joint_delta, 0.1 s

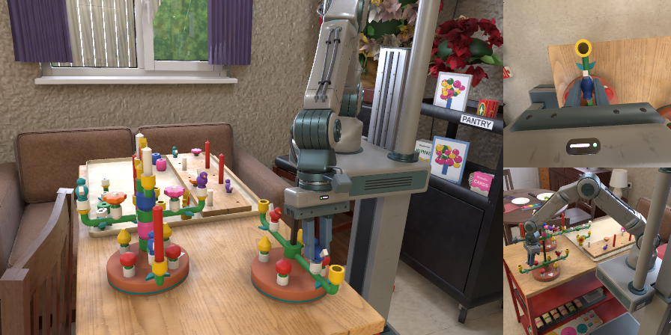R joints -55 46 -2 89 13 38 130, 399 503 118, -1 18 -98, 100 6 0, 22. Torso joints 589. Base. Camera 741 1062 493, -33 -89 -32, -94 33 4

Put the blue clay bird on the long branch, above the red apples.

R500502500501500497499478
